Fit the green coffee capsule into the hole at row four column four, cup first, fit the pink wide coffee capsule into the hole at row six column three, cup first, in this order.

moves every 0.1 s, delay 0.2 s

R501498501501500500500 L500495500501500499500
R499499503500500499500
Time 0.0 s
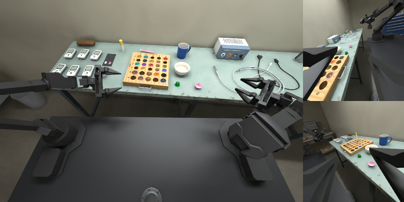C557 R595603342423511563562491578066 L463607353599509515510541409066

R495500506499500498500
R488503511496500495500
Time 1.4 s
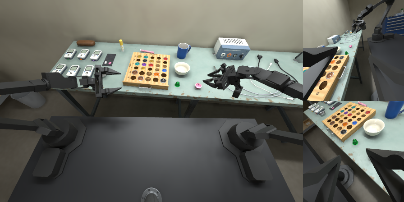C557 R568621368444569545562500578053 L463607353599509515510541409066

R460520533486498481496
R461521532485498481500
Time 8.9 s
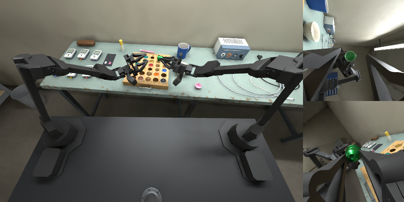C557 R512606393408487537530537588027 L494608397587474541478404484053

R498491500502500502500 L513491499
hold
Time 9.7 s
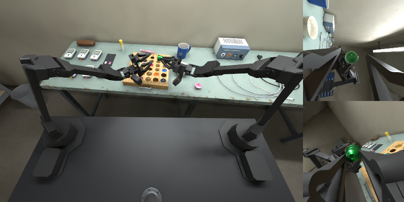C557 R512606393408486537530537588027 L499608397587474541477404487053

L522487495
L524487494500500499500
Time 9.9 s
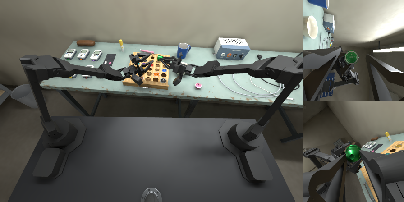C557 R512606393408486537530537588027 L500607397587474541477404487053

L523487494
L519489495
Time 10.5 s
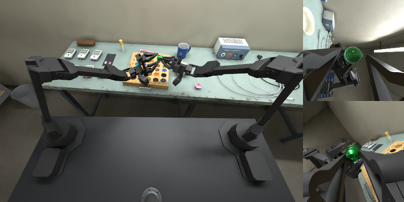C557 R512606393408486537530537588027 L508606394587475542478403488053

L502491500
hold
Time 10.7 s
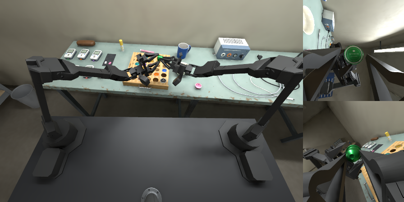C557 R512606393408486537530537588027 L509606394587475542478403488053

hold
L502491500501500498492
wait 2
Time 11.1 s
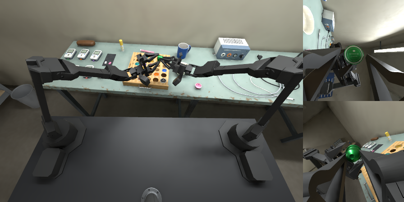C557 R512606393408486537530537588027 L509606394587475542478403488053

L501491500501500498492
hold
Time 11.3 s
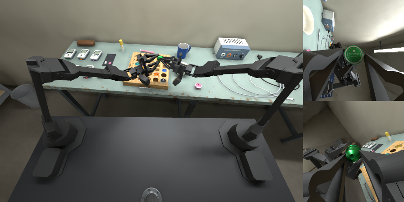C557 R512606393408486537530537588027 L509606394587475542478403488045

L501491500502500498492
hold
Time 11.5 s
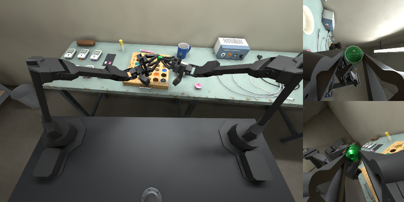C557 R512606393408486537530537588027 L509606394587475542478403488037

hold
hold
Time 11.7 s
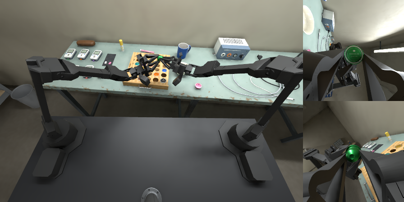C557 R512606393408486537530537588027 L509606394587475542478403488036

L501491500501500498492
hold
hold
R499492500501500502519
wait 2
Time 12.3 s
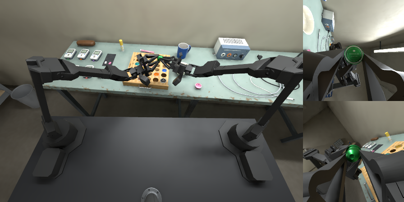C557 R512606393408486537530537588044 L509606394587475542478403488036

hold
hold
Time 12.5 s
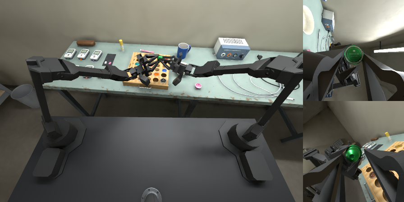C557 R512606393408486537530537588046 L509606394587475542478403488036

hold
R503489497 L499488500502500498500
R508486495502499502500 L496484500
R519483492502500502500 L492482500503500498500
R529479490502500501500 L489480501504500499500
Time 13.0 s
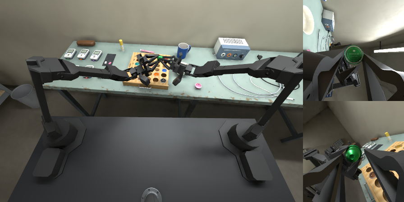C557 R512606393408486537530537588046 L509606394587475542478403488036

R537477490501502498500 L488478503507501502500
R539481490499503493503 L490476505510502505500
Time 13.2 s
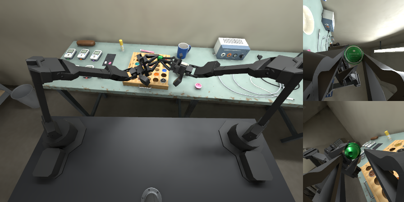C557 R514608392408488537530538587046 L509606394588475542478403488036

R538490492497504488500 L494480508512503510500
R536498493496504484500 L498486510513504514500
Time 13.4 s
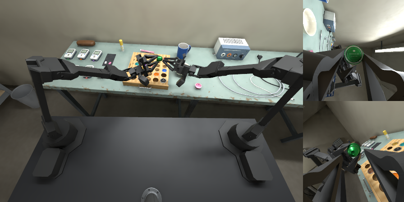C557 R519607391408490538532538587046 L508608395589477540481403486036

R535504494495504481500 L501490512514505517500
R535507495494505480503 L503496512515505518500
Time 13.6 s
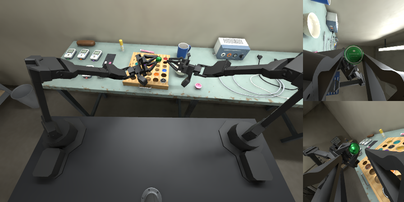C557 R525608390408499540536539585049 L507610396591483538489402482036

R535508495494505480500 L503500513515505519500
R535507495494505480500 L502504513514505520500
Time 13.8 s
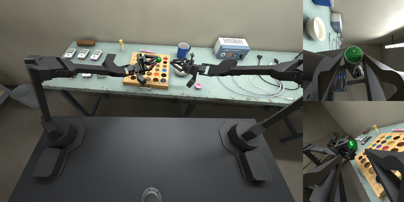C557 R529611389409511541542539582052 L508611398594491534499403477036

R535506496495505479500 L502507514514505520500
R535506497495505479503 L501509514514505520500
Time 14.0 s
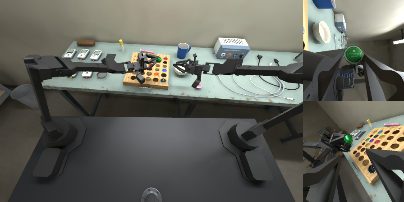C557 R534615388412524542548539579052 L508612399595499530508405469036

R535505498496505479500 L501509514514506520500
R536504499496505479500 L501508514514506521500
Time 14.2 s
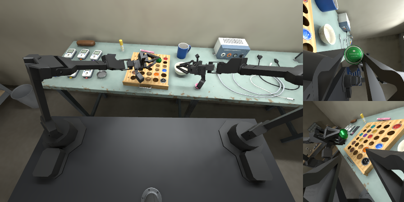C557 R539618388417536542554537575055 L509615401596508528518409463036

R535503500497505479500 L500508515515505521500
R535502501497504479503 L500508515515505521500
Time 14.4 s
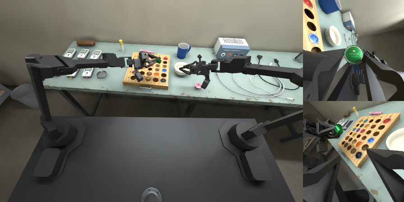C557 R545622387423548542561535572055 L509618402595517525527414456036

R535502501497504479500 L500508515515505520500
R536503501497503479500 L501508514515505520500
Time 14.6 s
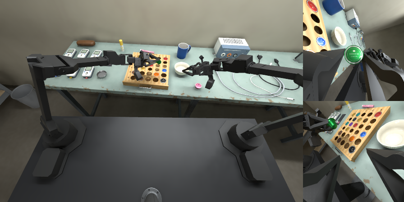C557 R551626386433562540568530567058 L509621404593529523537423448036

R536505501496503478500 L501508514515506521500
R536508501495504478503 L502508513515506521500
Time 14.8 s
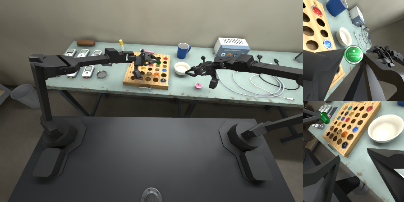C557 R557629386441571539572524565058 L509624406590538522544431442036

R537510500494504478500 L502508511515506521500
R536514500493504478500 L503508510515507521500
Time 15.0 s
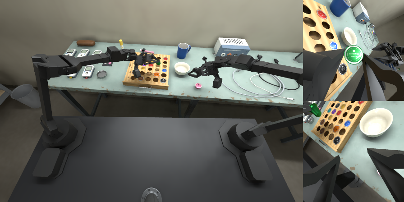C557 R561631385449578537575520563061 L509626408586545522548438438036

R532518501493503480500 L503507510515507521500
R527523502493503483500 L502507511515507521500
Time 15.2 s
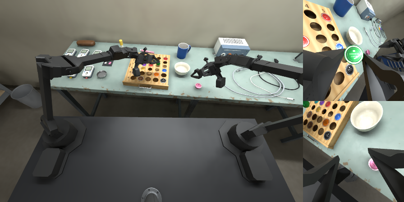C557 R567634385459585534579513560061 L509629409581554523553449432036

R518527503495502487500 L501506512515507520500
R511529504497501491500 L501506513515506520500
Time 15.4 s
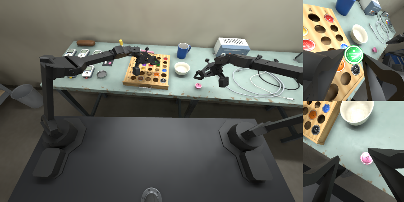C557 R572637384470590531581507558061 L509631411575561524556460427036

R504526504 L502507514514506519500
R500521503 L504509513513505517500
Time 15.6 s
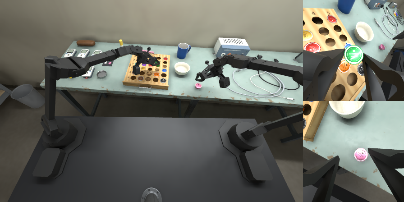C557 R575642384477593528582503557061 L508634412569568526557472423036

L507511513510504512500
R499506501 L509512511508503508500
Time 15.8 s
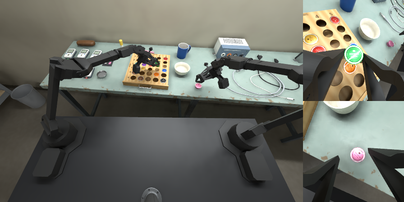C557 R575646385479594527582502557061 L508636414562573529557484419036

L509509509
R499501500 L509504507
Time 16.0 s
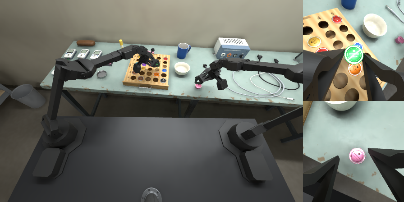C557 R575648385480594527582501557061 L509640416557576531556492418036

L507498505
L505493503502500498500
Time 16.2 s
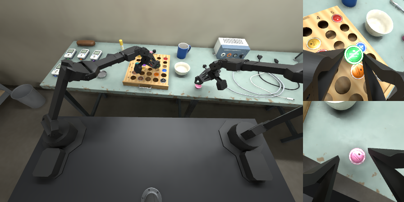C557 R575648385480594527582501557061 L510643418555577532555496417036

L504490502
hold
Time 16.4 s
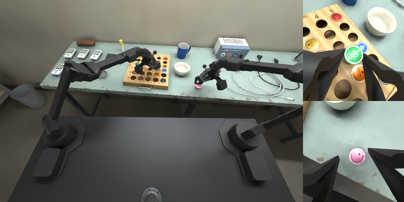C557 R575648385480594527582501557061 L510644418554578532555496417036

hold
R501503499 L502486502502500497500
R503507499 L500483503503500497500
R505513498 L498482503503500496500
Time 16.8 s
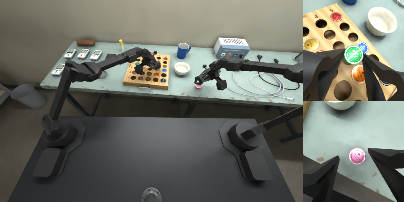C557 R575648385480594527582501557061 L511644418554577532555496417036

R507518497500501500500 L495483504
R507520498 L494490505
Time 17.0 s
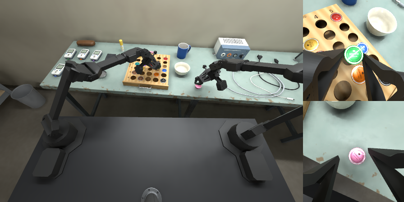C557 R576650385480594527582501557061 L510645418555577532555496417036

R506520498 L495497505502499497500
R504516500 L497503504502499498500
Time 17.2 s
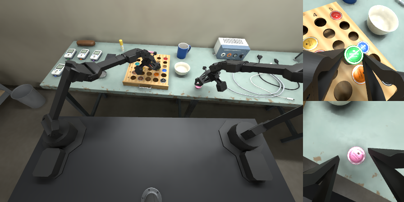C557 R577652384480594527582501557061 L510647418555577532555495417036

R503512500 L499507503501499499500
L499508502
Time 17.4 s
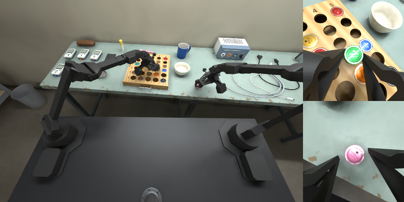C557 R577655384480594527582501557061 L509649419555577532555495417036

L500507502
L500503501
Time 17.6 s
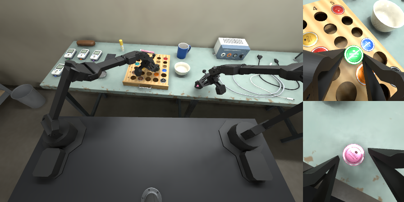C557 R578657384480594527582501557061 L509650419555577533556496417036

hold
hold
